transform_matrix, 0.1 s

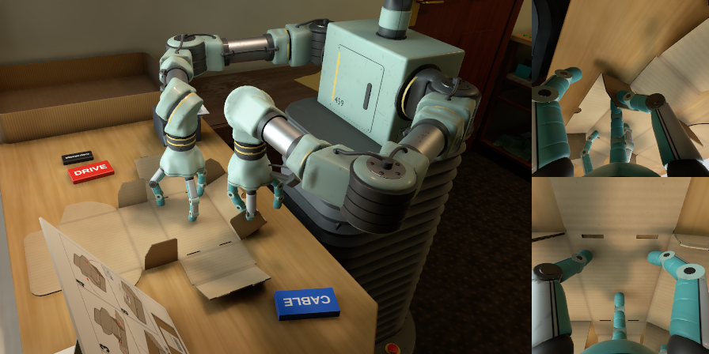R 507 -42 857, 0 1 -100, -87 50 1, 89, tips 0 -53 147, 44 27 146, -47 25 147. L 420 113 906, -5 0 -100, 40 92 -2, 38, tips 0 3 143, 59 -33 147, -4 -10 145. Base. Camera 773 750 1482, -43 -71 -55, -88 48 6
right matrix: -0.495 -0.869 -0.003 0.507 -0.869 0.495 0.006 -0.042 -0.004 0.006 -1.000 0.857; gripper: 0.089; thumb: 0.000 -0.053 0.147; index: 0.044 0.027 0.146; middle: -0.047 0.025 0.147
left matrix: -0.915 0.401 -0.047 0.420 0.402 0.916 0.000 0.113 0.043 -0.019 -0.999 0.906; gripper: 0.038; thumb: 0.000 0.003 0.143; index: 0.059 -0.033 0.147; middle: -0.004 -0.010 0.145
base: 0.000 0.000 0.000

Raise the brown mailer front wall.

right matrix: -0.493 -0.870 0.000 0.506 -0.870 0.493 -0.003 -0.043 0.003 -0.001 -1.000 0.843; gripper: 0.092; thumb: 0.000 -0.053 0.146; index: 0.042 0.024 0.147; middle: -0.049 0.028 0.147
left matrix: -0.916 0.401 -0.005 0.450 0.401 0.916 -0.001 0.113 0.004 -0.003 -1.000 0.911; gripper: 0.040; thumb: 0.000 -0.009 0.135; middle: 0.006 0.004 0.136
